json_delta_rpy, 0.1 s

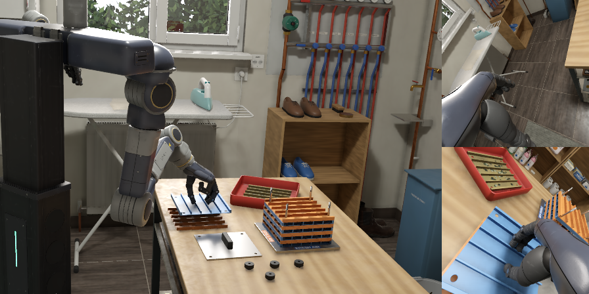R 385 -178 68, 0 0 -100, 75 -67 0, 29, tips 16 26 124, 24 71 125, 7 70 125, -10 42 57, -21 41 52. L 336 359 363, 0 0 -100, -100 0 0, 96, tips 15 12 123, 21 -106 124, 4 -106 125, -13 -107 122, -28 -104 102. Base. Camera -1060 -1127 746, 82 50 -28, 54 -84 6

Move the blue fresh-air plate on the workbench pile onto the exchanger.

{"right": {"position": {"x": 3.6, "y": -14.3, "z": 19.6}, "grip": 0.15}}
